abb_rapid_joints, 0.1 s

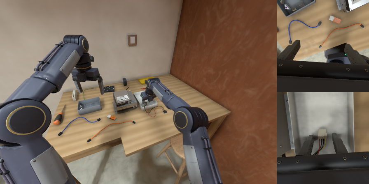R joints -23 62 -1 39 -16 66 -5, 691 27 20, 33 18 -93, 49 -87 0, 46. L joints -6 20 0 49 -21 112 -2, 468 311 242, 0 0 -100, 0 -100 0, 110. Torso joints 279. Base. Camera 61 12 532, 82 10 -56, 12 -99 0
T_ROB_R: MoveAbsJ [-23.4,61.7,-0.9,38.6,-15.9,65.8,-4.7], vmax, fine, tool0;
T_ROB_R: g_MoveTo 45.8;
T_ROB_L: MoveAbsJ [-6.0,20.2,-0.5,48.8,-21.3,111.6,-2.3], vmax, fine, tool0;
T_ROB_L: g_MoveTo 110.0;
Set_torso [278.7];
Set_base [0.0,0.0,0.0];

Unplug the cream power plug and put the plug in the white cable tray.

T_ROB_R: MoveAbsJ [-23.6,61.1,-0.8,37.9,-15.8,67.1,-4.8], vmax, fine, tool0;
Set_base [-0.2,-0.1,0.0];
